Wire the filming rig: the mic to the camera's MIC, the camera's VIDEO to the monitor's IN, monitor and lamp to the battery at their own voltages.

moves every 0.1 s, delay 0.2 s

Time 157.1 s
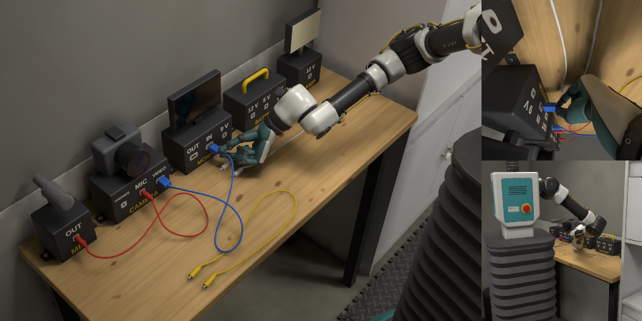C544 R489742508402515487517597483000t513540624i516556626m507545563r490543556l478542551e604686540

R497498501t504518493i504480492
R496497502t504521492i504478491
R495497503
R495497503
R494496504i504477490
R493496504
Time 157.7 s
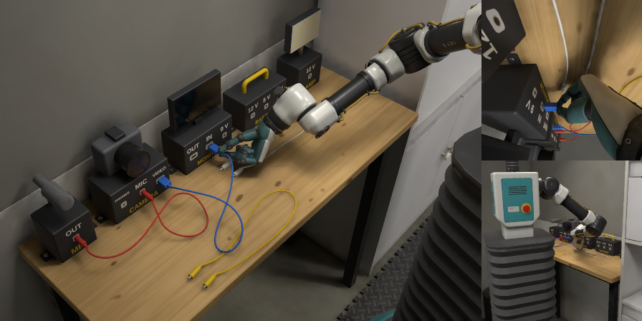C544 R489742509402515487517597483000t511542624i516556626m507545563r490543556l478542551e603686540

R492497504
R491496504
R494497503t505514495i503481493
Rt505511496i502483494m500500501r500499501l501499501
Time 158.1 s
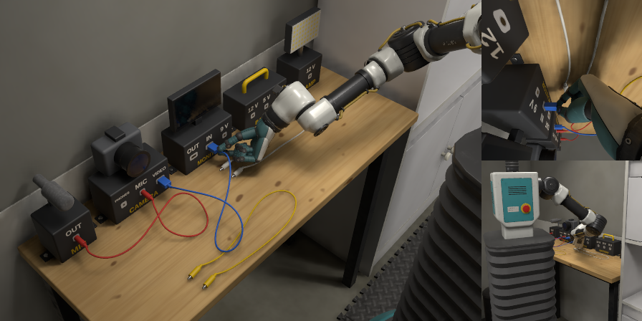C544 R488741510402515487518597482000t512543624i517557626m507545563r490543556l478542551e603685540

Rt504505498i500488496m500500503r500499502l501499502
Rm500499504r500499503l501499503
hold
Rt504507498i502486495m500500502r500499502l501499502
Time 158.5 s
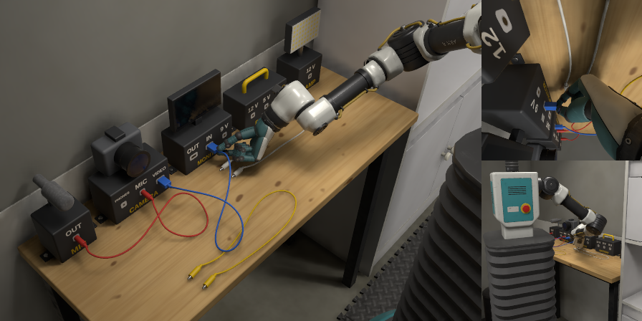C544 R488741510402516487518597482000t512544623i516558627m507545564r490542557l478541552e602685541

R497498499t504508498i503485495
R499499497t504509497i503483494
R501499495
R502499495t503506498i501489496l500501500
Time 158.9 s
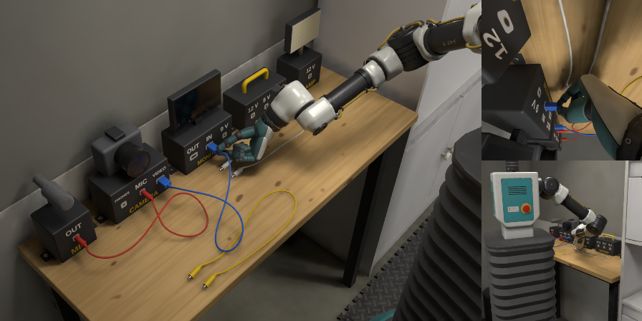C544 R488741510402515487518597483000t512544623i516558627m507544567r490541560l479540554e602685541

R502499495
hold
Rm499500501r500500501l500500501
hold
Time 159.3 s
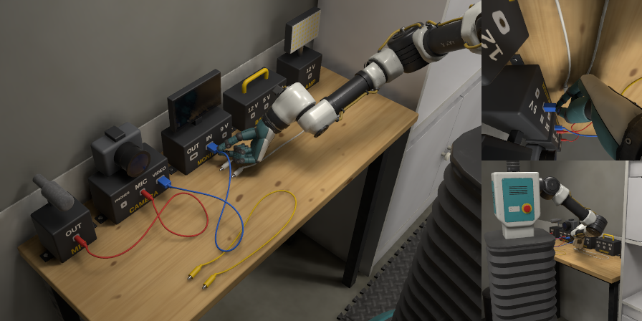C544 R489742509402515488517597483000t513541624i516555626m507544567r490541560l479540554e603686540

R500498499
Ri501492498m500500501
R501498498
hold
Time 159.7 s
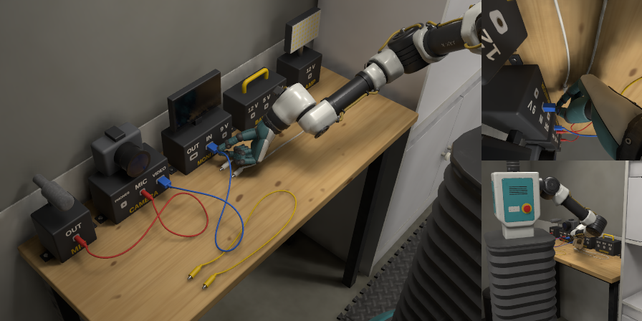C544 R489742509402515488517597483000t514541624i516554625m506544568r490541561l478540555e603686540

hold
hold
R500498499
hold
hold
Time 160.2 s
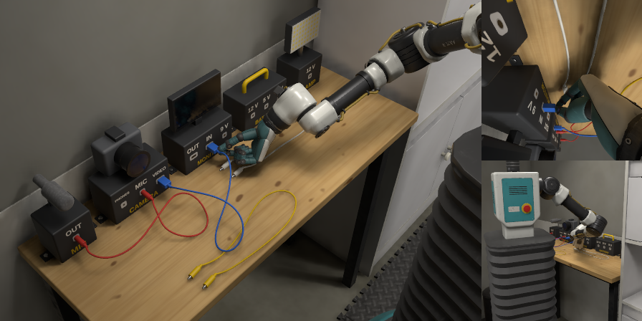C544 R489742509402515488517597483000t515543624i516553626m506544569r490541561l478540555e604686540

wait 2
Rt501502499i501497498m500499501r500499501l500499501
Rt501495500i500503499m500499503r500499503l500500502
Rt501489501i499508500m500499504r500499504l500500502
Ri499508501m500500502r500500502l500500502
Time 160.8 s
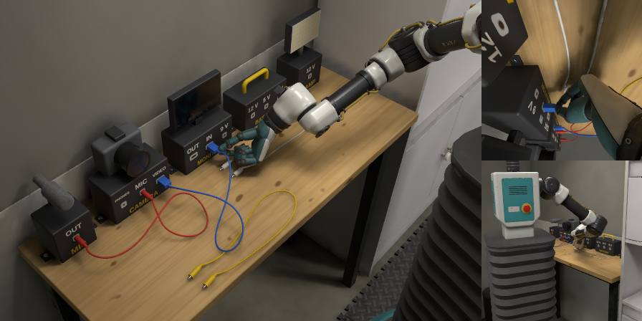C544 R489742509402515487517597483000t514543624i517554625m506544570r490541562l478540556e604685541

Rt500492501i499508501m500500502r500500502
Rt500497500i500503500l500500501
R501499499
Rl501499501
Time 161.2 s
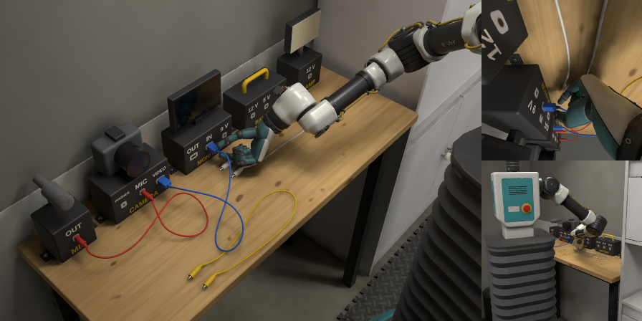C544 R489741509402515487517597483006t515532625i516562626m506543573r490540565l478540558e604685540

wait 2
R504497501i499500500
R507494503
R510493505
R511492506
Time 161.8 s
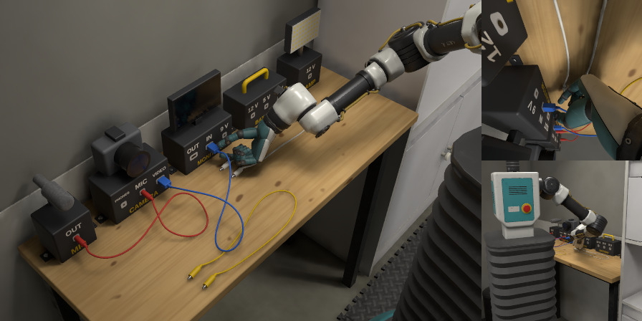C544 R489741510402515487517597483006t515531625i516562625m506543574r490540566l479539559e604685541

R507488505499504498500
R502484501497509496500
R500482498496511496500
R500482496495512496500
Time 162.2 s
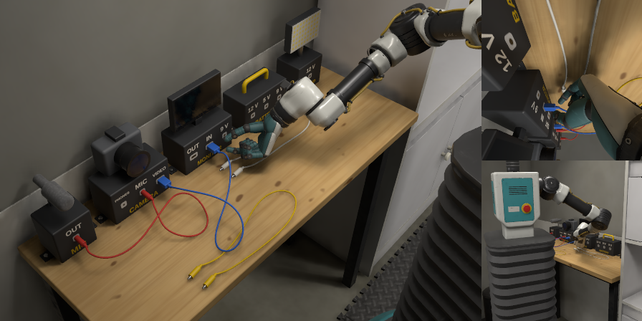C544 R493738512402516490518597482006t515531625i515562625m506543574r490540566l479539559e603676547

R500483493493513496500
R500484490491513497500
R501485488489512498500
R501488487487512497500
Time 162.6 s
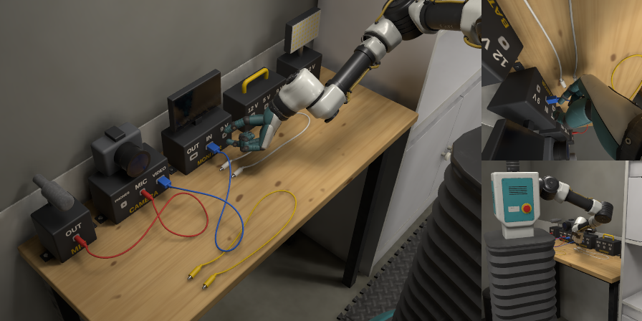C544 R493732512403522506520594471006t515531625i515562625m506543574r490540566l479539559e598668550

R501491487486512497500
R501493486486511498500
R502494486486510498500
R502495486486510497500
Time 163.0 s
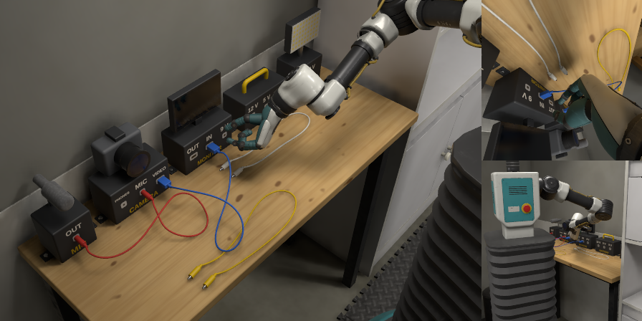C544 R494727507406528519516586451006t515531625i515562625m506543574r490540566l479539559e595665550

R502496487486510497500
R503496487486510496500
R503497488486510496500
R503497488487511496500
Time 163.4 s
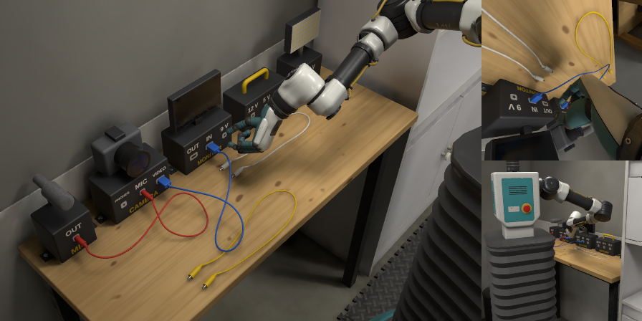C544 R495726502411537526510573432006t515531625i515562625m506543574r490540566l479539559e595667549

R503497489487511496500
R504498490487511495500
R504498491487511495500
R504498491488512495500
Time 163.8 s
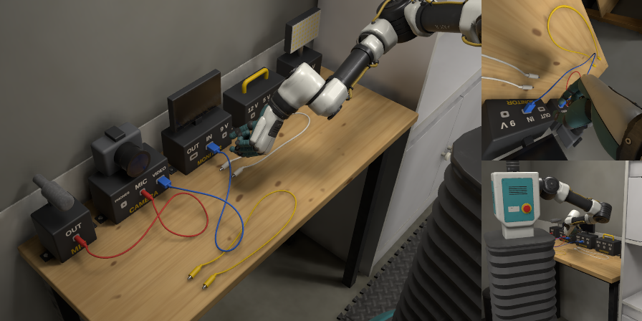C544 R496725498418548531502557418006t515531625i515562625m506543574r490540566l479539559e595669548

R504498491488512495500
R504498490488512495500
R504498490488511495500
R503498489487511494500
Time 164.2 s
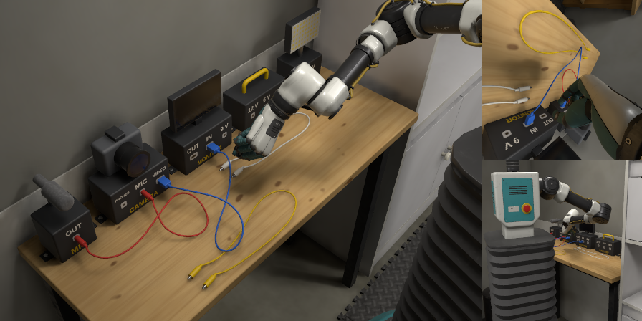C544 R498726495428560535490541409006t515531625i515562625m506543574r490540566l479539559e595670547

R503498488487511494500
R503497488487510495500
R502498492492506497500
hold
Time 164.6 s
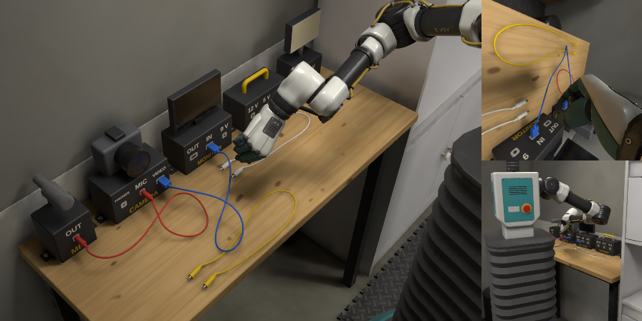C544 R500726490440572533477524406006t515531625i515562625m506543574r490540566l479539559e594673546

hold
R500499499500500500500
hold
Rt499496501i499506501
Rt499484502i499519502
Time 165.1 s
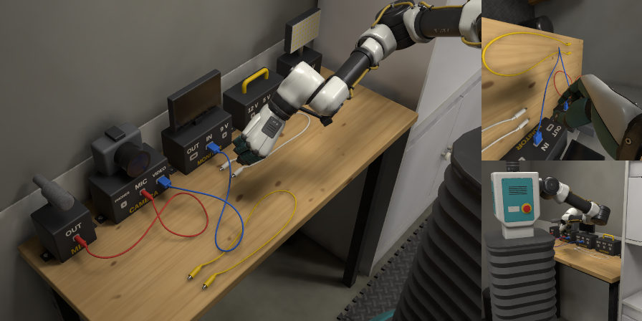C544 R501726489444577531473518406006t515531625i515562625m506543574r490540566l479539559e594673546

Rt499469501i499533500
Rt500463498i500535497
Rt501472496i501524496
hold
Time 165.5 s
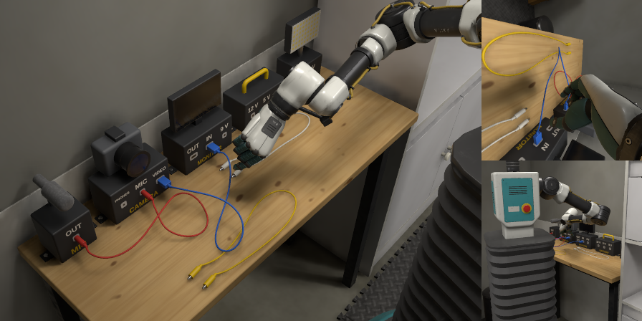C544 R501726489444577531473518406042t514509627i514588627m506543574r490540566l479539559e594673546

hold
hold
hold
hold
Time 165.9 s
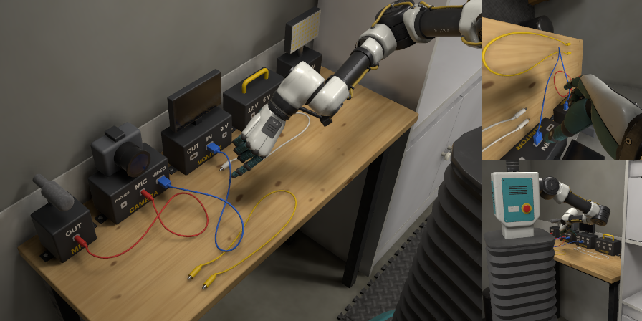C544 R501726489444577531473518405071t515488623i515605624m506543574r490540566l479539559e594673546

B504504494
B510511482
B518520468
B526528455
B533534444
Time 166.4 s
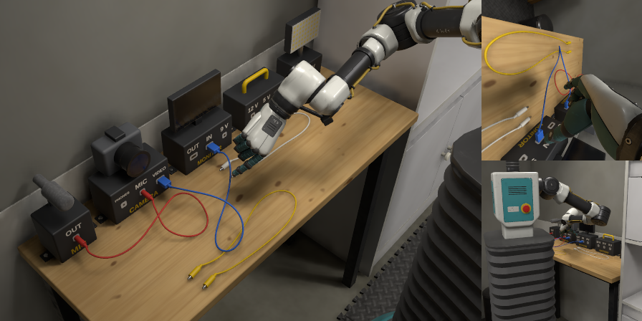C544 R501726490444577532470518406071t515488623i515605624m506543574r490540566l479539559e596673544

B538538437
B541541431
B543543428
B543543427
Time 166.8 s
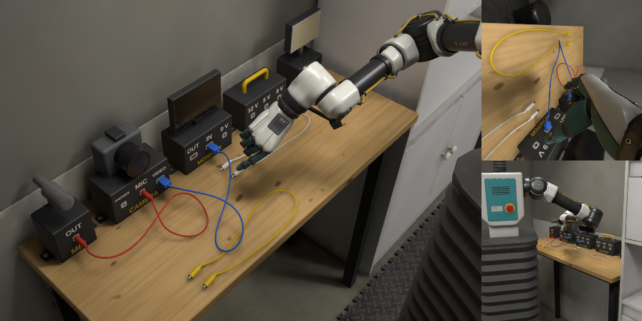C544 R506725493450576541456518412071t515488623i515605624m506543574r490540566l479539559e608674532

B542541430
B539537436
B534533444
B527528453
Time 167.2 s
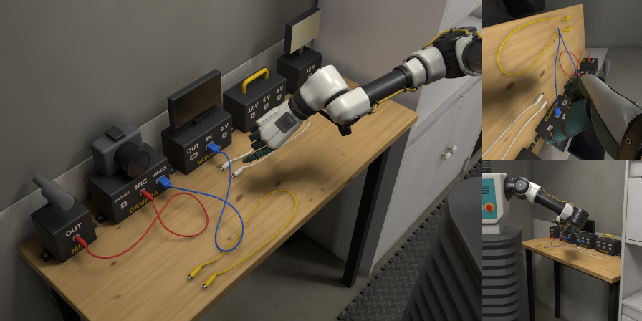C544 R513725498460576551437518424071t515488623i515605624m506543574r490540566l479539559e621673514

B520521465
B512512479
hold
hold
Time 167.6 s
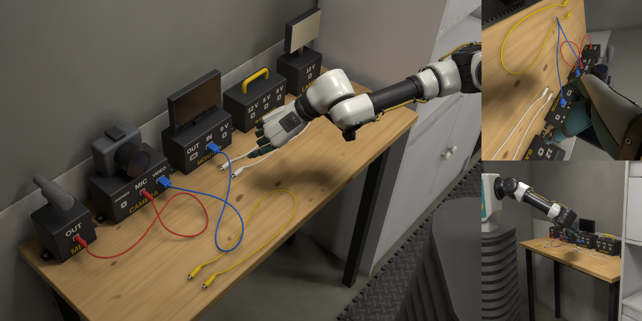C544 R517726501468577556427518434071t515488623i515605624m506543574r490540566l479539559e627672500

hold
R501497498
hold
hold
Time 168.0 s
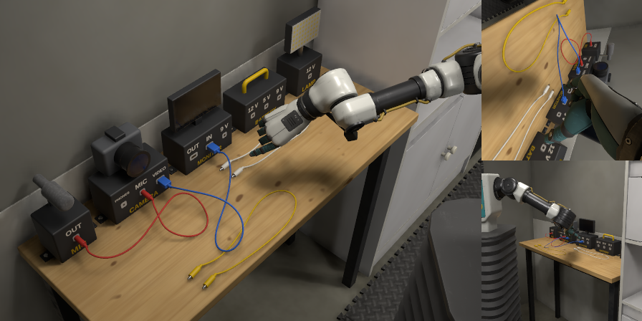C544 R518726502469577556426518435071t515488623i515605624m506543574r490540566l479539559e627672499

hold
hold
hold
hold
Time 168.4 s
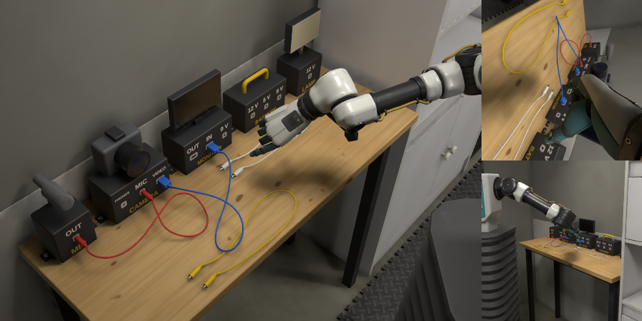C544 R518725501469576556426518435071t515488623i515605624m506543574r490540566l479539559e627672499

hold
hold
hold
hold
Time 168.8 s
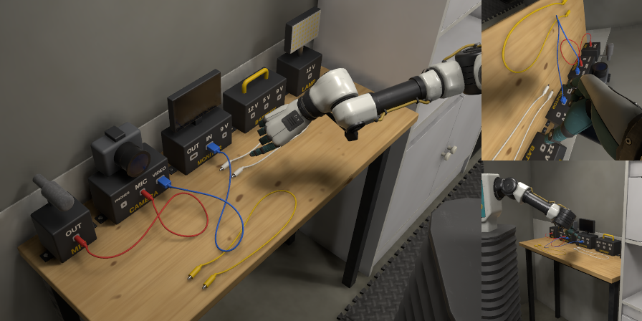C544 R518725501469577556426518435071t515488623i515605624m506543574r490540566l479539559e627672499

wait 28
R498500499497503500500t500516502i500483500
R496501500494506501500t500518498i500482497
R495502501491509501500t500516496i500484493
R494503501489511501500t500511489i501487484
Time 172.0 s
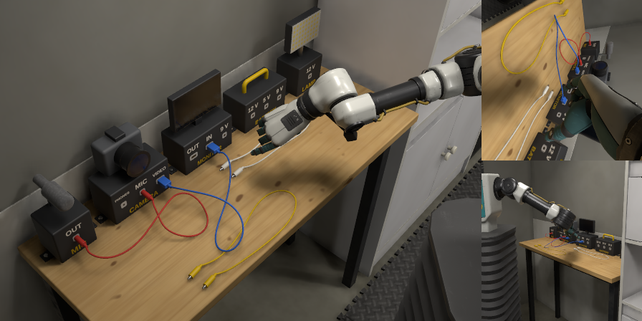C544 R517726501470578555424516437057t515496624i515594624m506543574r490540566l479539559e627673499

R494504501488512501500t501510485i501489487
R493504501488513502500t501512488i501490492
R493504502488513502500t501512493i501491498
R494504502488513501500t501510498i501495500
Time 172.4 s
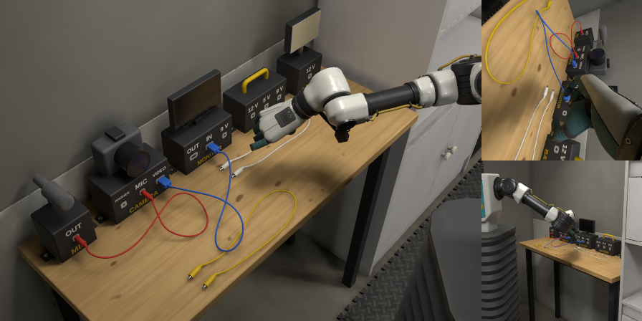C544 R515728502477586546415505448031t516514611i516576608m506543574r490540566l479539559e625678496

R494504502488512501500t501508499i501495500
R494504502488512501500t499498499i500499499
R494504502488513502500t499499499i500495498m500500499r500500498l500500499
R495504502488513502500t500501500i500498500m500500501r499500500l500500501
